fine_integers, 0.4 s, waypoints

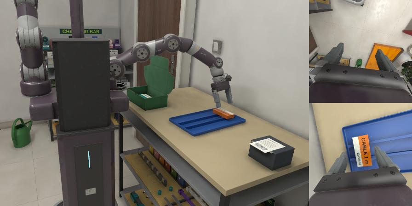R -154 -749 88, -36 -15 -92, -16 98 -9, 79. L 318 190 195, 14 2 -99, -7 100 1, 94. Base. Camera -1203 133 544, 86 -38 -34, -39 -92 4
-15429,-74899,8850,2013,-27528,1740,7881,31788,18972,19478,-1079,29944,249,9400,0,0,0

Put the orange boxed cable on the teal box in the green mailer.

-15623,-74980,7659,2020,-27492,1738,7681,31783,18952,19488,-1076,29949,245,9400,-3,1,5
